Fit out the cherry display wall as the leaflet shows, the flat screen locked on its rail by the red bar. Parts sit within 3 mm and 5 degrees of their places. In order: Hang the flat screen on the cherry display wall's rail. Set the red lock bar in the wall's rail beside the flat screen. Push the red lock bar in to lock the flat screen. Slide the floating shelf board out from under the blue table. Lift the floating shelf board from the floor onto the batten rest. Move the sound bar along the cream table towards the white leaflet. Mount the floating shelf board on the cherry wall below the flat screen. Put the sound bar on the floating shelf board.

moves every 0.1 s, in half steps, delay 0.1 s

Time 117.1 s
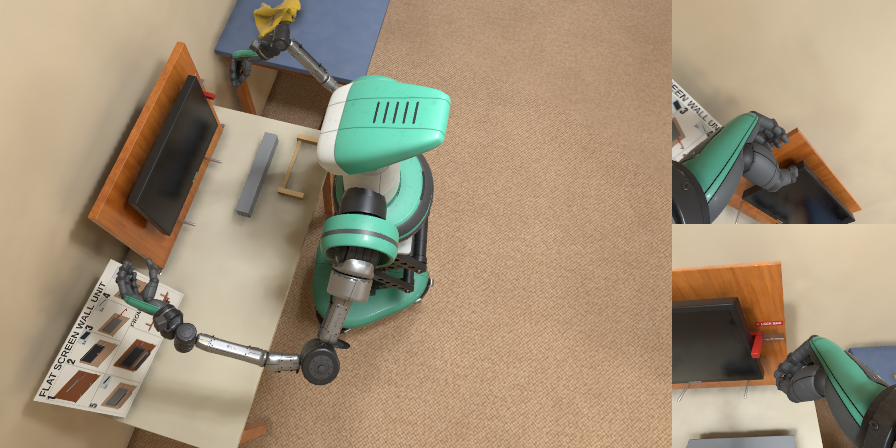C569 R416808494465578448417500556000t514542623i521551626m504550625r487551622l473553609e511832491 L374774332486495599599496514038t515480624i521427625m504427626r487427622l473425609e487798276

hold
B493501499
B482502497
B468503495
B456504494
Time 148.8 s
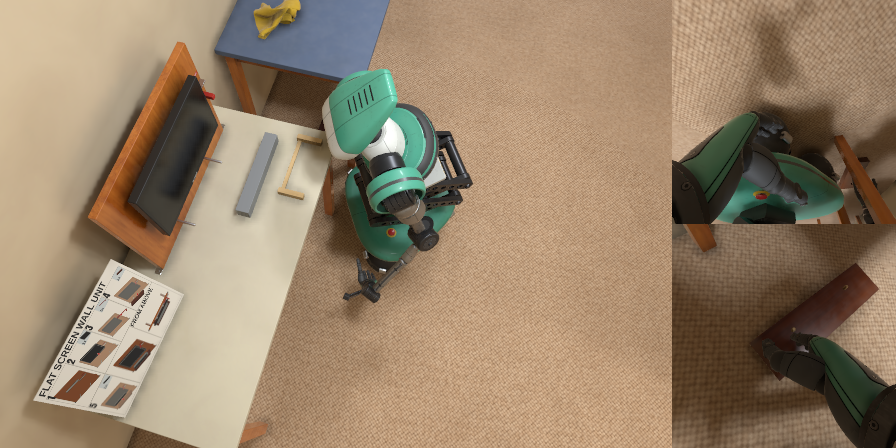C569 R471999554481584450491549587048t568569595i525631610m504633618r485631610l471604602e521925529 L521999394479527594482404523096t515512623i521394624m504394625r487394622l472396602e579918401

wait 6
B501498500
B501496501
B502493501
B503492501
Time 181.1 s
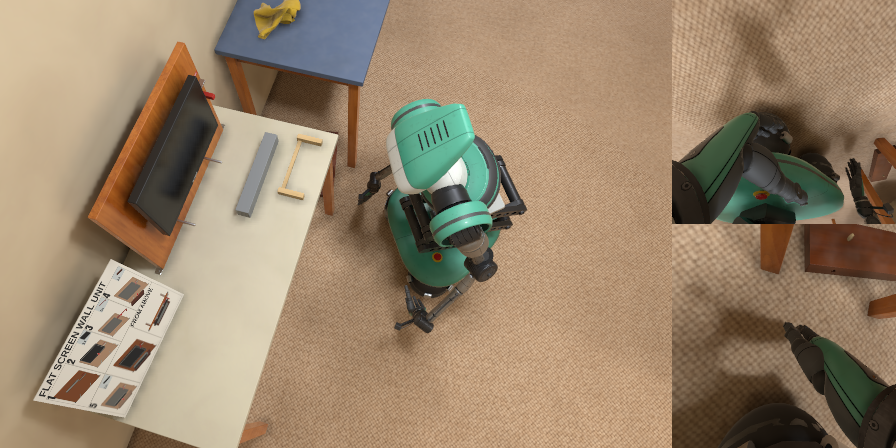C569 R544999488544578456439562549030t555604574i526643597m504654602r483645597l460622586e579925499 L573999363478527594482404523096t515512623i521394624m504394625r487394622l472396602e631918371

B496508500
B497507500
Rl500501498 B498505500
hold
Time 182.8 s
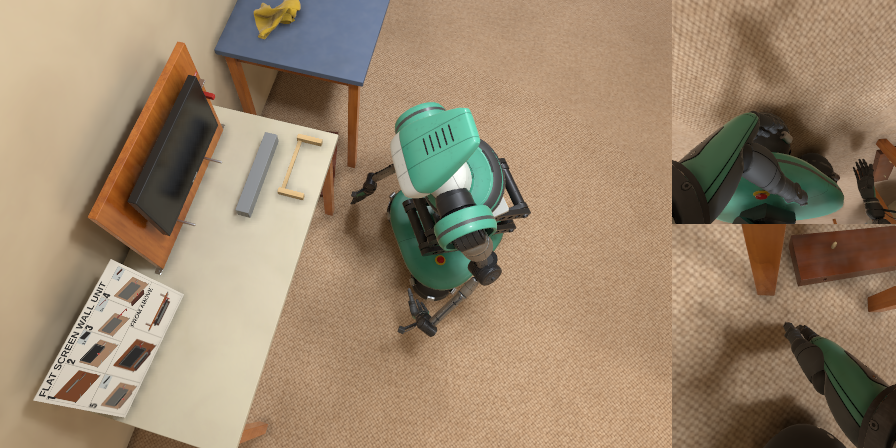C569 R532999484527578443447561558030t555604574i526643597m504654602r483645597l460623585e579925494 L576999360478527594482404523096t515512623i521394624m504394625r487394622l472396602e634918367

R452488497497522507500
R452490497495522507500
R458492496495520507500
R468494498497516506500
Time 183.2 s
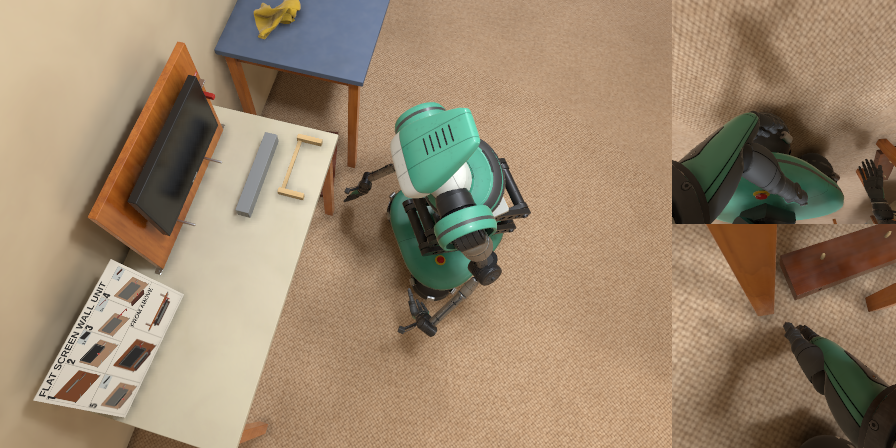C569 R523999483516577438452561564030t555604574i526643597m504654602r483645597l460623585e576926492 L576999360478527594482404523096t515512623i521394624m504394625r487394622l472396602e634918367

R480494498499510504500
R490496500
hold
hold
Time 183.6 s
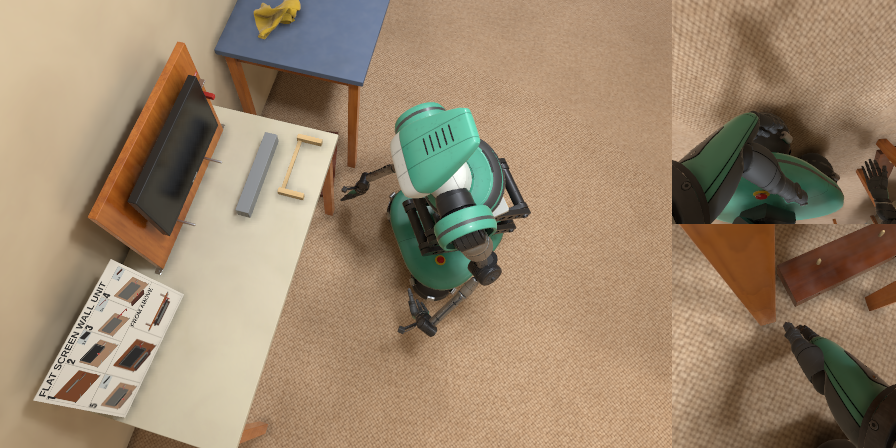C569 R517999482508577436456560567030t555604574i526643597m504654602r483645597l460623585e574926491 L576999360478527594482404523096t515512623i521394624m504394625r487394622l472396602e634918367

R500500500
B499499500
B494493501
B486483502
B477472503
B473467503
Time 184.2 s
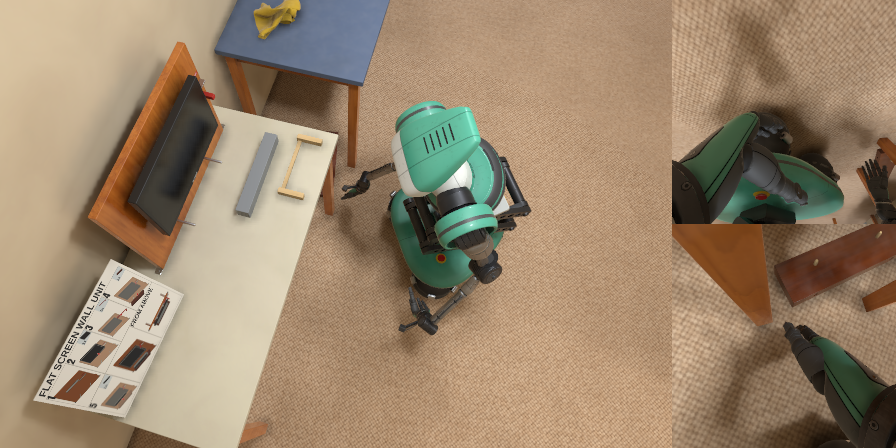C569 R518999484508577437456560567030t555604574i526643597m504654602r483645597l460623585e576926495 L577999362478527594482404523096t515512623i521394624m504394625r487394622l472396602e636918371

B474468503
B480476502
B490488501
R500500500500500500500 B501491504
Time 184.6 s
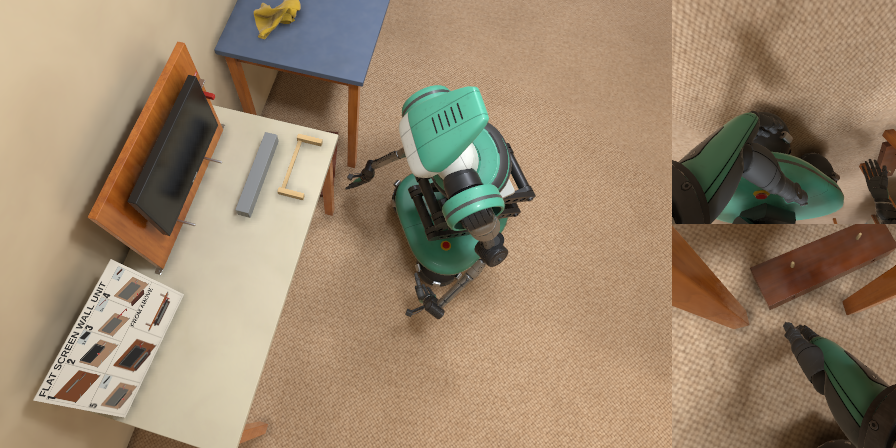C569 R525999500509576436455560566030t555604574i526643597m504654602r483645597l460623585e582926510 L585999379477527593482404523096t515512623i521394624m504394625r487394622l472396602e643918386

B511482510
B518467516
B523457520
B524454522
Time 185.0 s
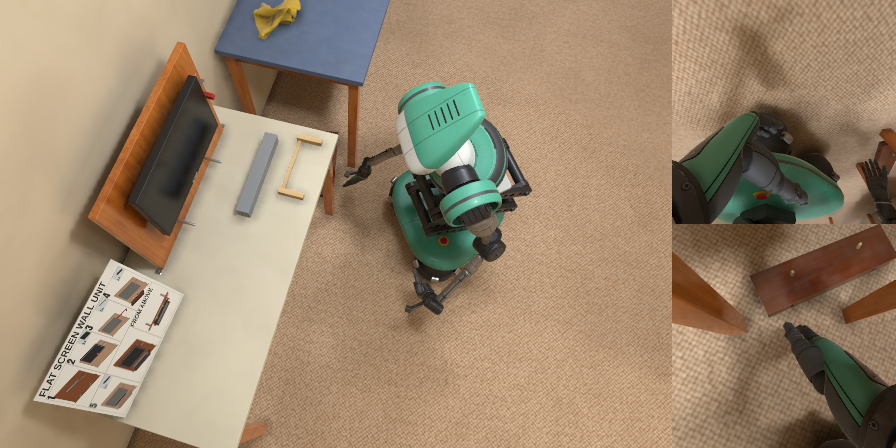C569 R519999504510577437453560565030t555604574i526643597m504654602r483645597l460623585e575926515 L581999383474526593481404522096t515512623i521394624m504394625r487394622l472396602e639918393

B522459521
B516470516
B508485508
B506493502
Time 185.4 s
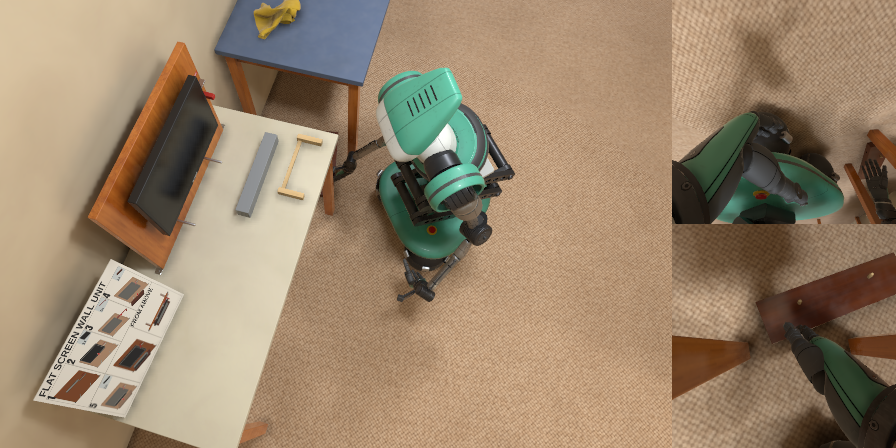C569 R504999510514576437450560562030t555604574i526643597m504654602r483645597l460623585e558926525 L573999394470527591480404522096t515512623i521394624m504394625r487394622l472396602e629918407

B512489499
B523479499
B531472499
B532471500
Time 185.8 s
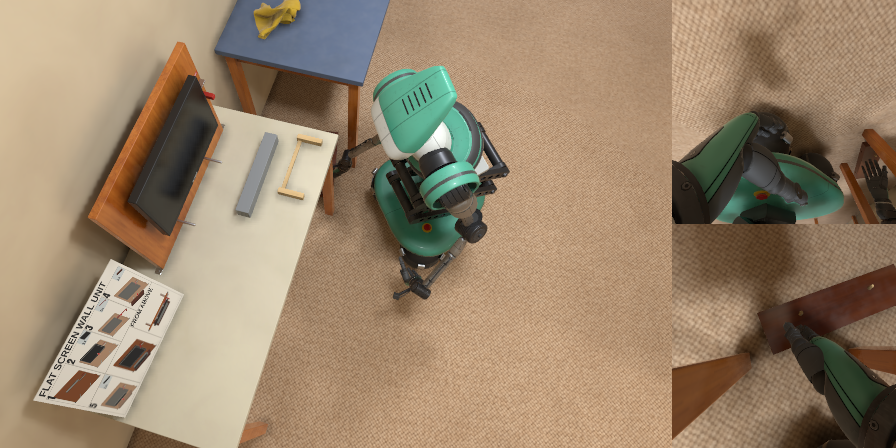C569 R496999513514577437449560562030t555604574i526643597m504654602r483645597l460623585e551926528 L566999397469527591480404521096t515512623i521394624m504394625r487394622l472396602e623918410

B528474500
B519482500
B509492500
hold
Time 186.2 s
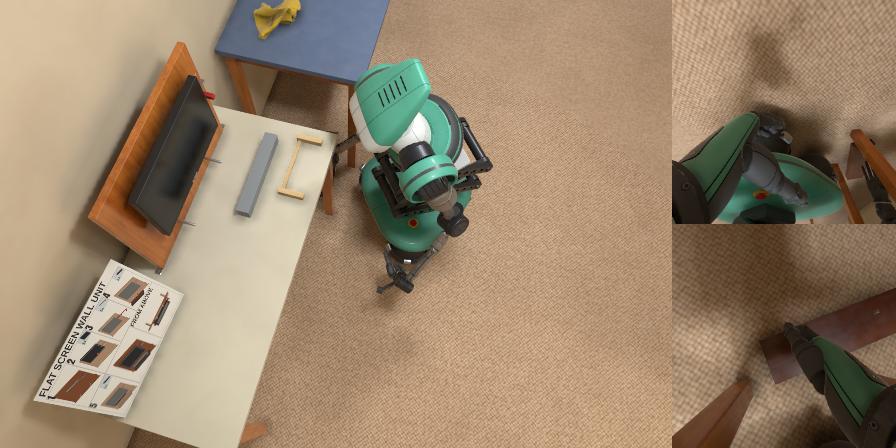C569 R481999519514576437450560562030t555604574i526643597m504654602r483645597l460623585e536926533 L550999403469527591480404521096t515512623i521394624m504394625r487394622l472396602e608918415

hold
hold
hold
hold
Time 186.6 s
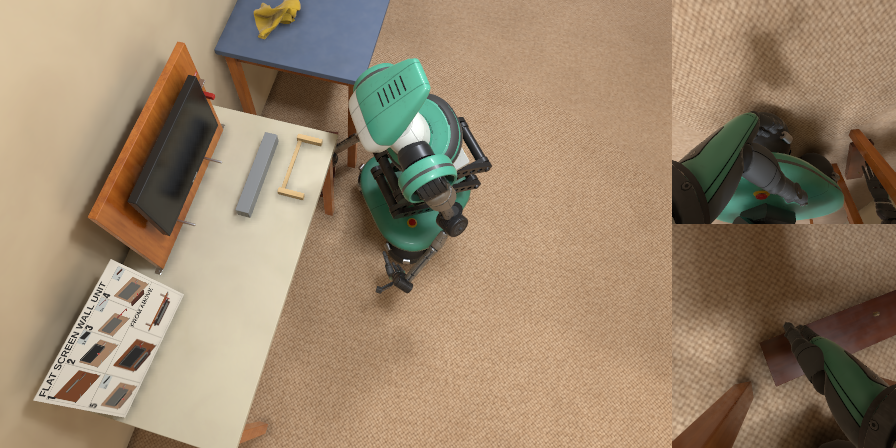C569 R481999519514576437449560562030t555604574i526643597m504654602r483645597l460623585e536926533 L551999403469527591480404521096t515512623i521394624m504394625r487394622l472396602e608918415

hold
hold
R504504507
R507510512501500498500
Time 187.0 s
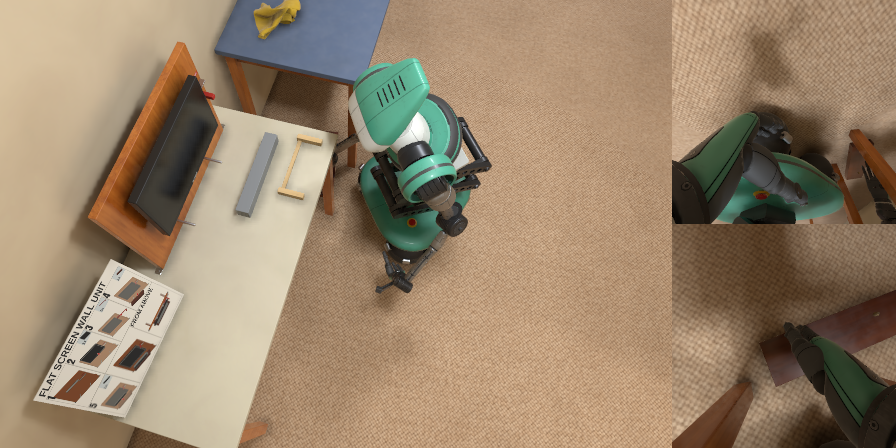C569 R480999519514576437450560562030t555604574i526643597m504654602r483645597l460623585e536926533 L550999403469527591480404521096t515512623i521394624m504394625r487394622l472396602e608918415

R505516510
R504518501501500498500
R506516500
R505510497501500498500
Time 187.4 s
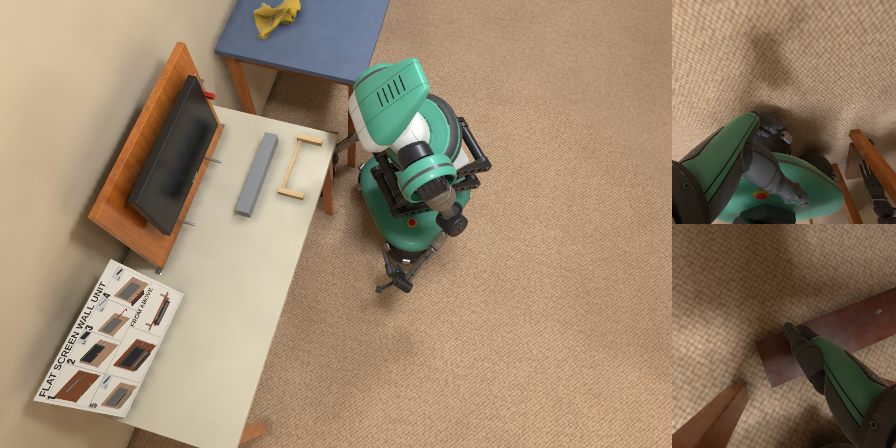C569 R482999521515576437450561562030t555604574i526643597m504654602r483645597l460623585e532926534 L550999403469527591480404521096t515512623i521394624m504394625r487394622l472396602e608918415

R508506494
R509502492
R511500493499500498500
R509498492
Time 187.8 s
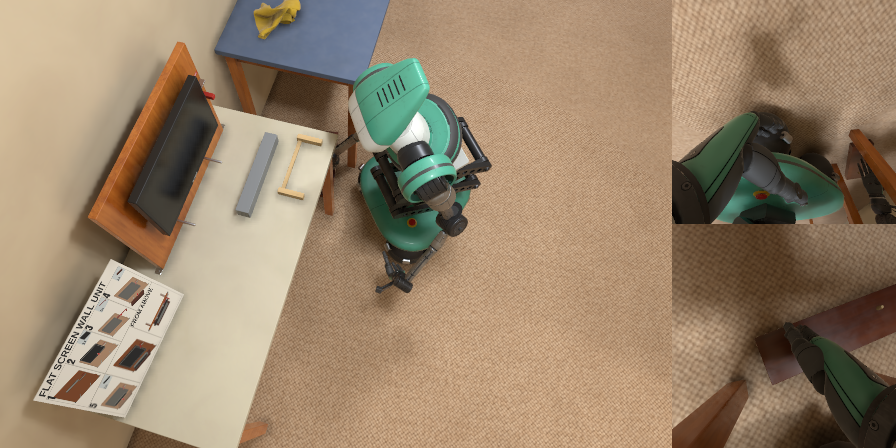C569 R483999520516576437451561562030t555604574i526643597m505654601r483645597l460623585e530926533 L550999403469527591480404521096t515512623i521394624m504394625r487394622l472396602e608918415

Rm500499501
hold
Rm499498503
Rm499497504
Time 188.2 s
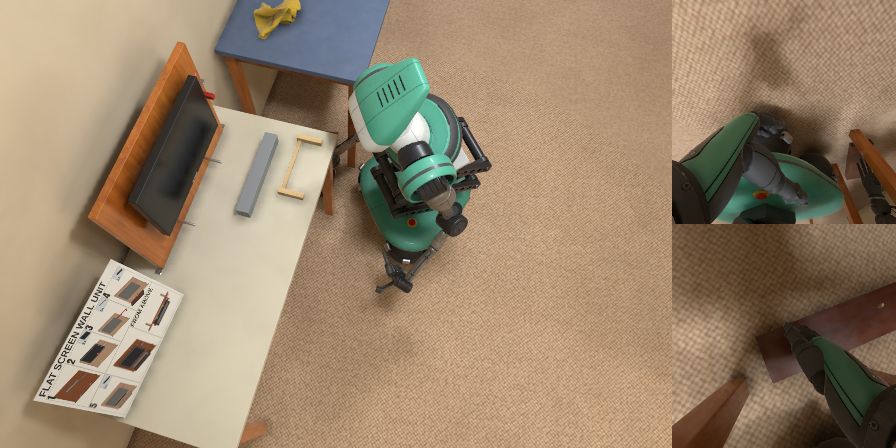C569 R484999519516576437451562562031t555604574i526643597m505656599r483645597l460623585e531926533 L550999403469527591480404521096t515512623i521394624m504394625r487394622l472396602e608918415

Rm499497503
Rm499498502
Rm499498502
Rm499496504
Rm499496504
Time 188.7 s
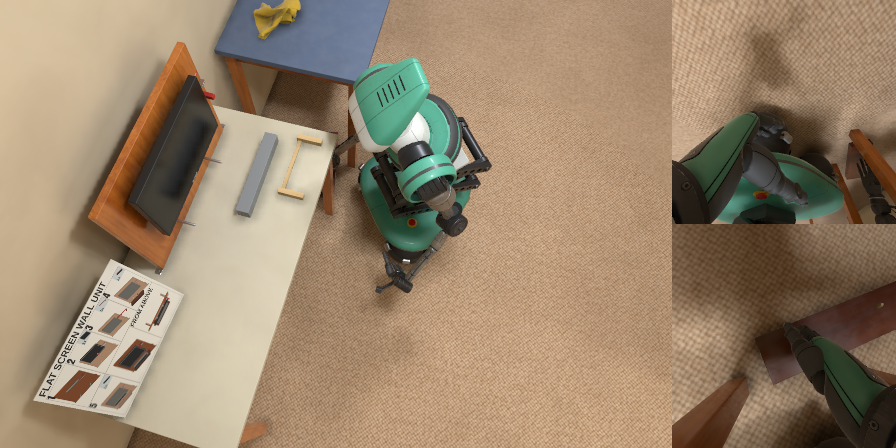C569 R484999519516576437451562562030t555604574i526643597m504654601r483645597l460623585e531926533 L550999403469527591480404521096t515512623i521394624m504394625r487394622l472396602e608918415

R502500499
R506500495m499497503
R511500493499500498500m499497503
R515500490m499496504
R520498489499500498500
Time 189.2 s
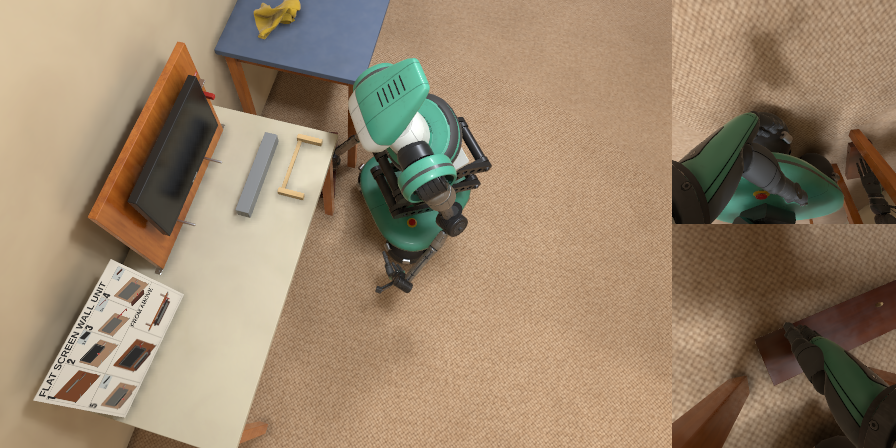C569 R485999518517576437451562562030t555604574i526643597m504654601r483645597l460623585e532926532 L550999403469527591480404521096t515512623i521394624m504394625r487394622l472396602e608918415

R524498488497500497500
R526498489497500495500m499497504
R526498489497500495500
R527498487497500495500m498495506
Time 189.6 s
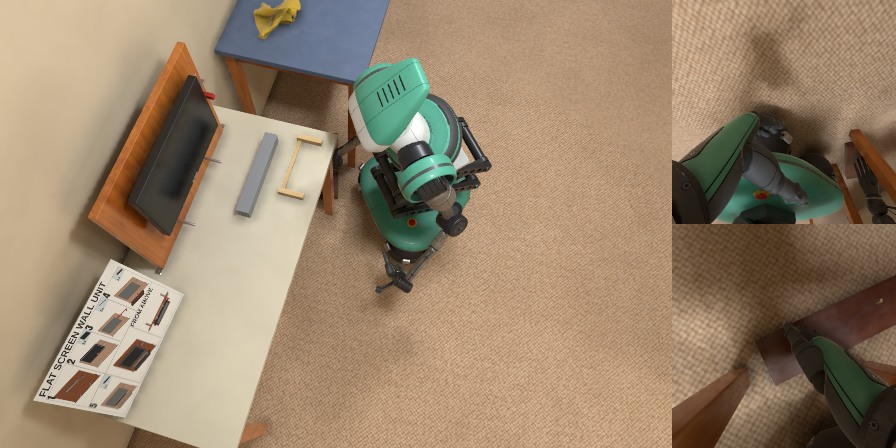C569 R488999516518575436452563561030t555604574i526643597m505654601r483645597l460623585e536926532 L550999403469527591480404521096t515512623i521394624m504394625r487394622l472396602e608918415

R525498487
R524500488499500496500m496493508
R517500492
R512500495
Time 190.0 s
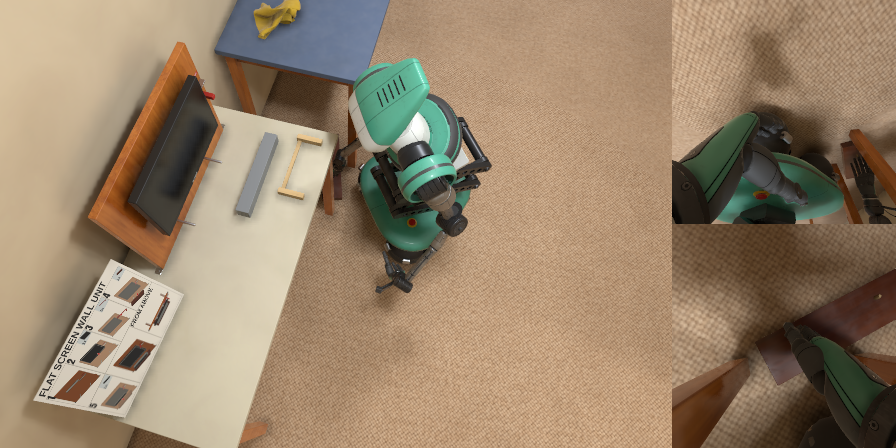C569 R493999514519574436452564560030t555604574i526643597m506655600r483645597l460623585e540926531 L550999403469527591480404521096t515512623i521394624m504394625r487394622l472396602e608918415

Rm496494507
R505500497
hold
hold
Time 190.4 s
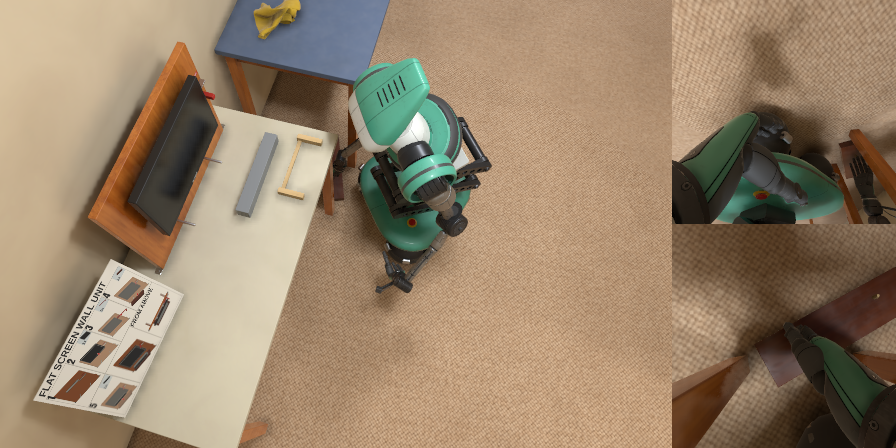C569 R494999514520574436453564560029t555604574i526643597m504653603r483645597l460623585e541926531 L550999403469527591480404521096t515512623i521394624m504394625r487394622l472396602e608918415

Rm498494505
hold
Rm499496504
Rm499498502
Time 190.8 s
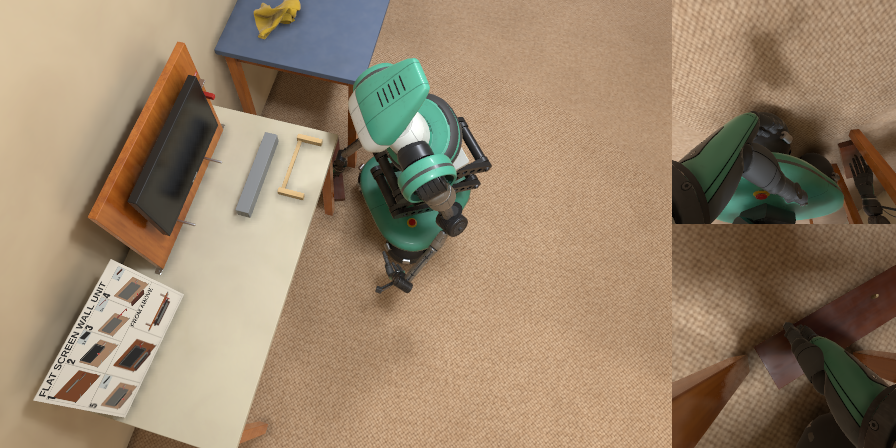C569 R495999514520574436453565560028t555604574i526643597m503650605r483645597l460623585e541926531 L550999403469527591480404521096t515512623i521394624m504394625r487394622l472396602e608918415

Rm500498502
R501500498498500499500m500499500
Rm501500500
hold
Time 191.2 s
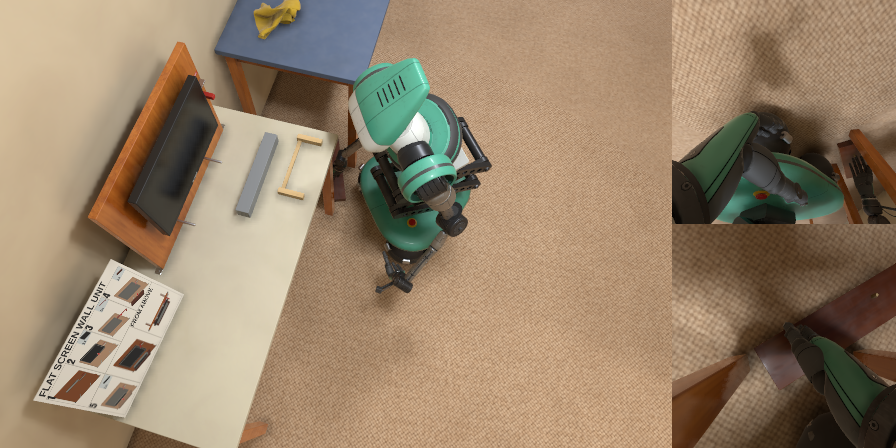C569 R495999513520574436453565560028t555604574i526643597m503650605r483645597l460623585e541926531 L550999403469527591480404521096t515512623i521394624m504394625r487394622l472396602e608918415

Re497500511
Rm501501500
Rm501501499
Rm501502498
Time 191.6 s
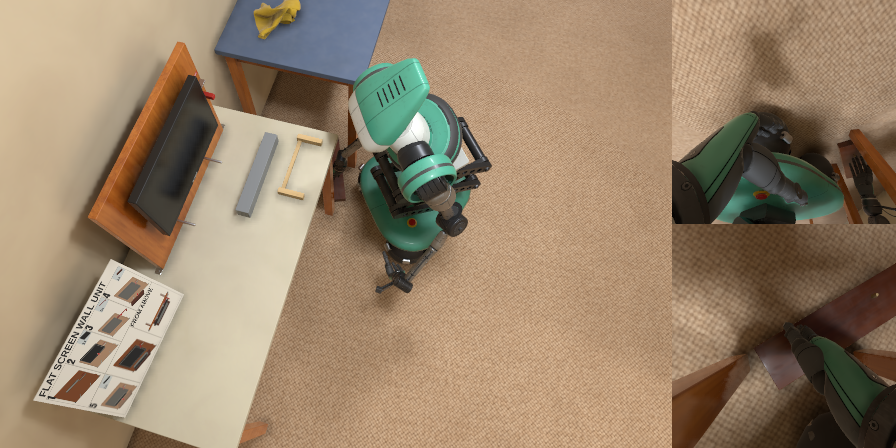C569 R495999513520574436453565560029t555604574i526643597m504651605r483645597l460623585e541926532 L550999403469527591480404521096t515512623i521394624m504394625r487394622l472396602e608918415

Rm501501499
Rm501502498
Rm501501498
Rm500501498
B496505500
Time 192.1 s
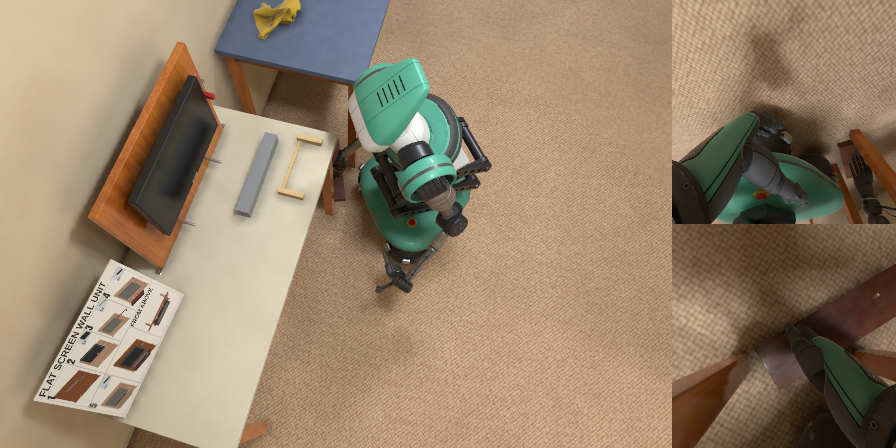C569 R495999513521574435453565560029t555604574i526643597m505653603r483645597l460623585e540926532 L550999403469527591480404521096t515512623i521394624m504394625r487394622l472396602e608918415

Rm499500500 B488515500
B479525500
R504496499m498498502 B475530500
Rm500497504 B476528500
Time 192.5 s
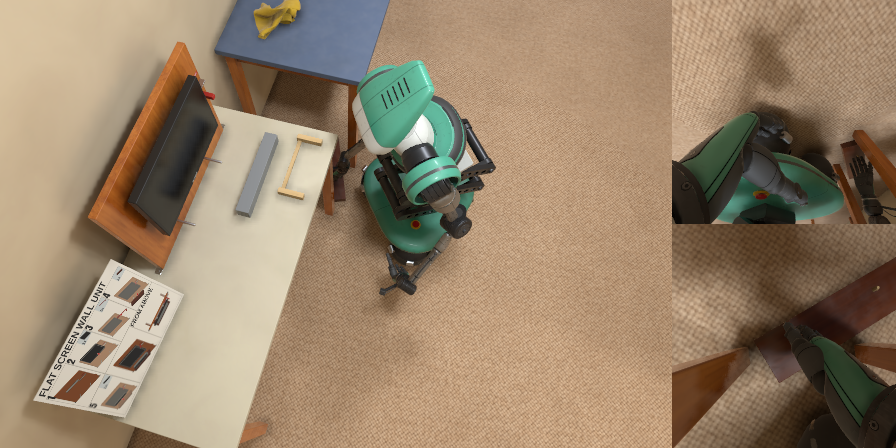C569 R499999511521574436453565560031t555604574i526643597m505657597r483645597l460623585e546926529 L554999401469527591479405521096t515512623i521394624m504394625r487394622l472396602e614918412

Rm500500501 B483520500
B492509500
B494508500
Rm501500499 B489517500
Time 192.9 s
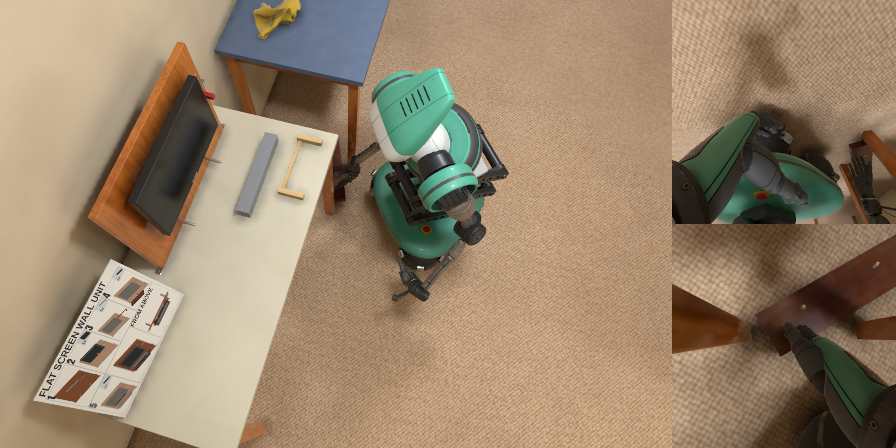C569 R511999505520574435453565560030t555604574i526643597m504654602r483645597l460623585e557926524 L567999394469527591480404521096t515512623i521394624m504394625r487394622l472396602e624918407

B481530500
Rm499500500 B477536500
Rm499499501 B477534500
B483526500
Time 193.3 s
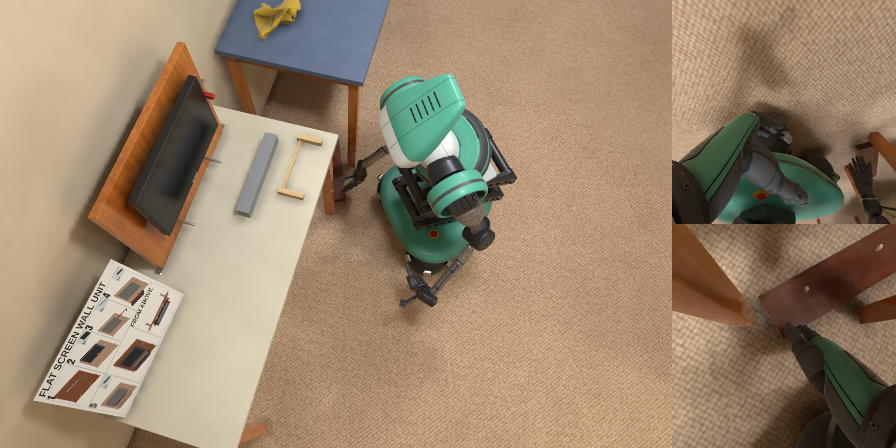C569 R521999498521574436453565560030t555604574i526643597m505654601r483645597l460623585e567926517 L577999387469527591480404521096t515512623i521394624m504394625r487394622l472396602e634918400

B491513500
hold
hold
hold
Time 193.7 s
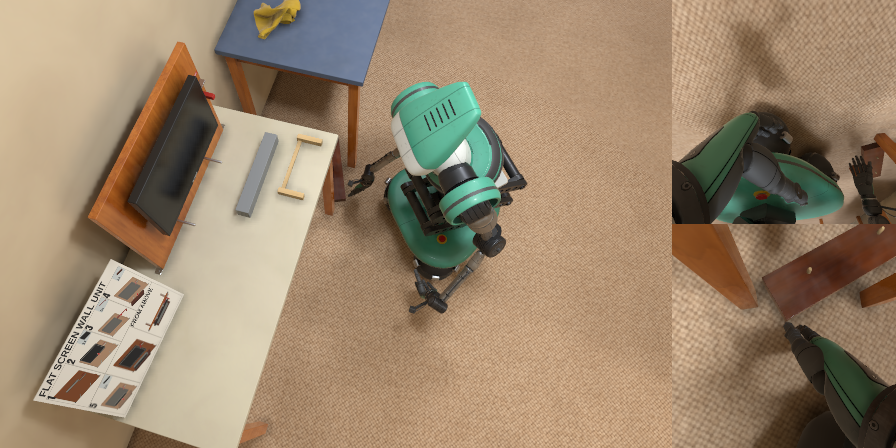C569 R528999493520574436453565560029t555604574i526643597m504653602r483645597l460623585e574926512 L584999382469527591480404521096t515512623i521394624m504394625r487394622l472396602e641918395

hold
hold
hold
hold
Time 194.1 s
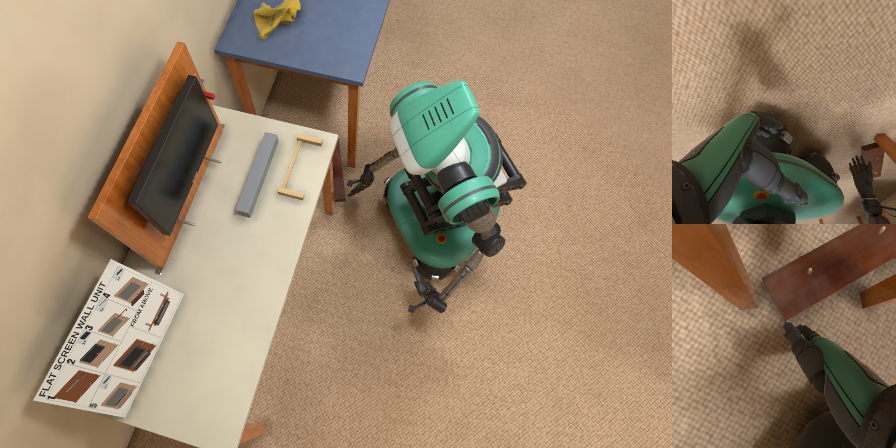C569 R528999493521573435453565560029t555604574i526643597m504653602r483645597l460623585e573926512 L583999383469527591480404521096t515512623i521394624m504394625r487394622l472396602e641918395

R500492500
R499484502e519496512
R494476505500504500500e527494521
R489472509498510501500e526494526
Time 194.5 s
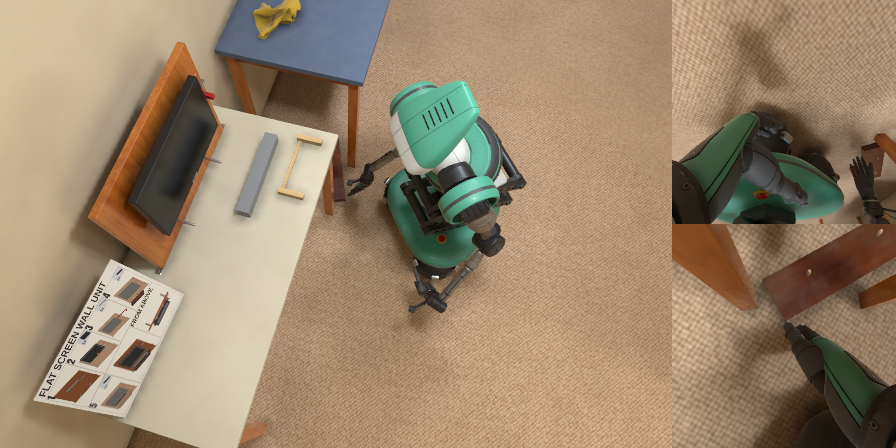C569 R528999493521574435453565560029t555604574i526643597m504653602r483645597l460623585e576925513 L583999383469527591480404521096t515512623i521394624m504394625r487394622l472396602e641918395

R478478517497520503500e515494525
R470484524496528505500e501496523
R465490527494534505500e494498521
R462492528494536505500e489498517
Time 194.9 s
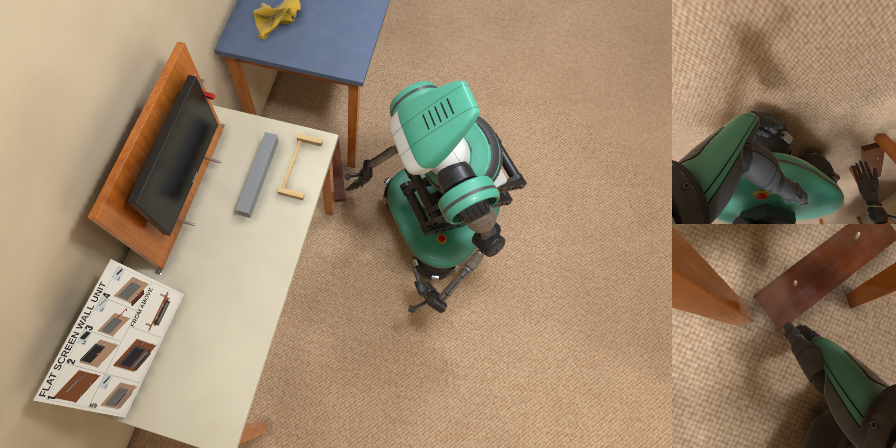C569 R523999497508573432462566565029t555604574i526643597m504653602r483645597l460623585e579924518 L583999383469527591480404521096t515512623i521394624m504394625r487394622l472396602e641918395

R462496528494536505500e487500515
R460494528494534507500e486500512
R463494526494534505500e486500511
R465494525496532505500
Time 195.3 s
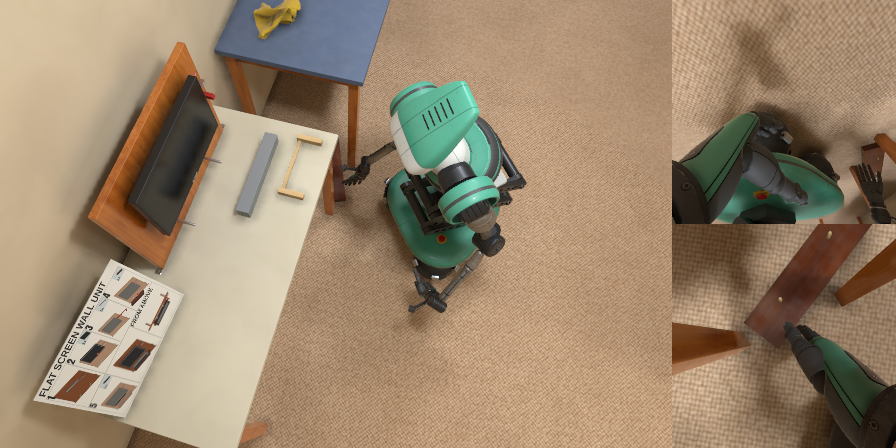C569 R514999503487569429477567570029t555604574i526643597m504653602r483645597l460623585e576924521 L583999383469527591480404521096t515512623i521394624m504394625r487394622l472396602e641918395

R473496519497524503500
R484498512497516503500
R492498506499508502500
hold
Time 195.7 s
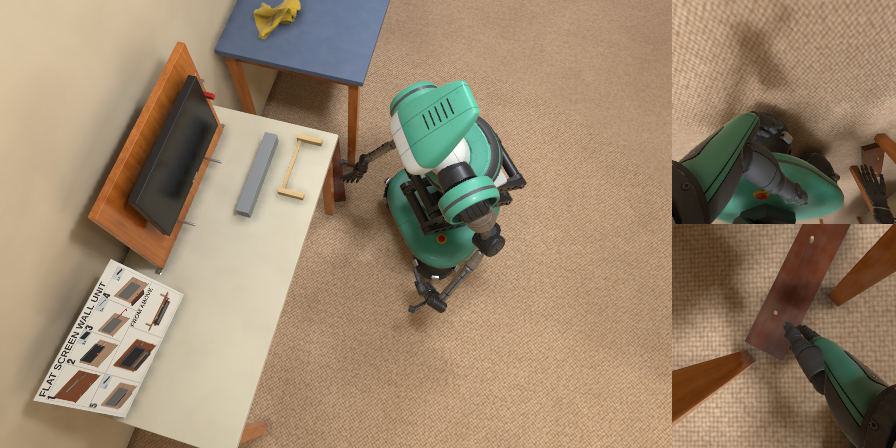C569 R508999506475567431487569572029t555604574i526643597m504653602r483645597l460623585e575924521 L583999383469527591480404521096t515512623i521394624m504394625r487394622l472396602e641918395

hold
R499500502
hold
B500499501
B497496506
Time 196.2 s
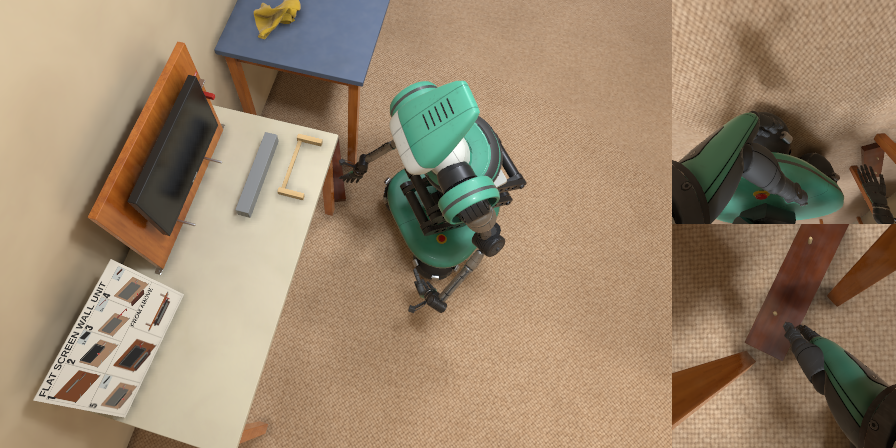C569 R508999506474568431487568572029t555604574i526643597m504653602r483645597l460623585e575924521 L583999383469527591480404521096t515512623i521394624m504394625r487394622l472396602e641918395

B492489516
B485481529
B480473541
B475465551
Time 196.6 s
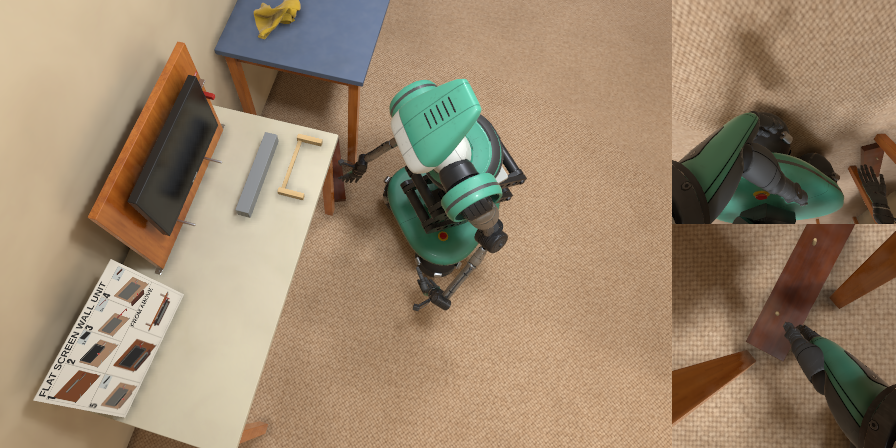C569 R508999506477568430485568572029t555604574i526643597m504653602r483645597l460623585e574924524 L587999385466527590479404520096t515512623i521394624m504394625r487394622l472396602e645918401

B472459560
B469455567
B467452572
B466450574
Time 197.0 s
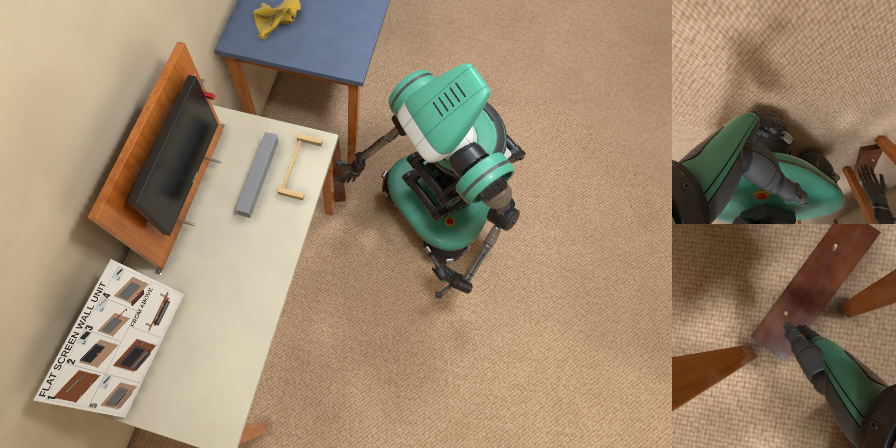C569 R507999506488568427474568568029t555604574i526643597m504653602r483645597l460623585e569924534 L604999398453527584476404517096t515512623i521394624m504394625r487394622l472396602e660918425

B466449575
B466450573
B467453570
B470457564
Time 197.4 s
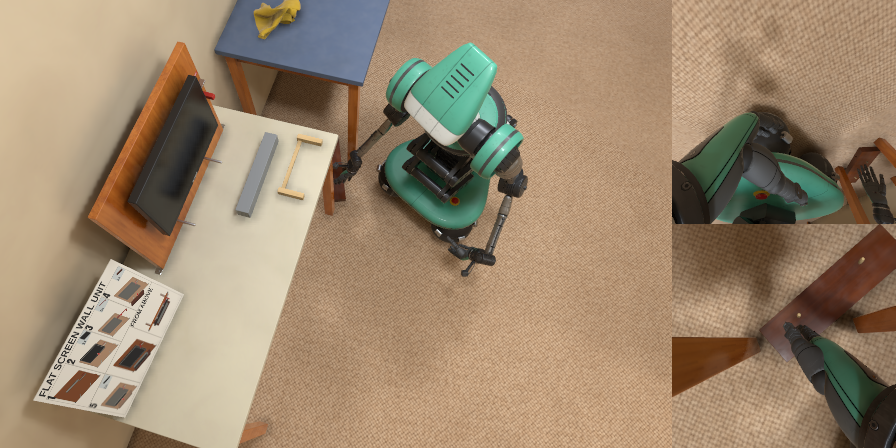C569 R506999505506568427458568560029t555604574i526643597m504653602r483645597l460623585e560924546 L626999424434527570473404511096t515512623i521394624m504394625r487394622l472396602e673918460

B474462556
B478469546
B483477535
B489485524
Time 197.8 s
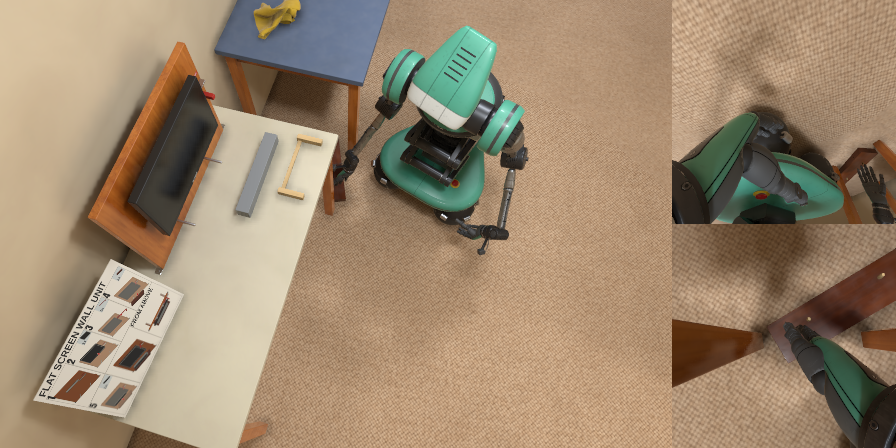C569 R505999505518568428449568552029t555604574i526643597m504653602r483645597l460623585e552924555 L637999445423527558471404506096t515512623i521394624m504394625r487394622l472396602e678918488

B495493511
hold
hold
hold
